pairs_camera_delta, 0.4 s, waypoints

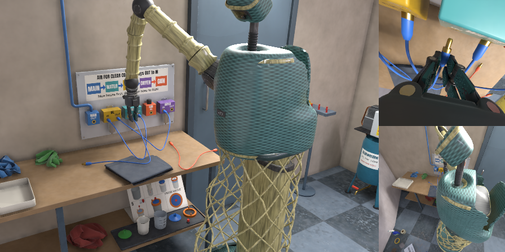R -354 -50 2197, -1 94 35, 86 -17 48, 15. Base. Camera 1774, 3 -93 -36

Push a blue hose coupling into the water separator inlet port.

position x=-5 y=-3 z=+8 grip=-15 | base forward=+1 left=+0 turn_left=+0.0
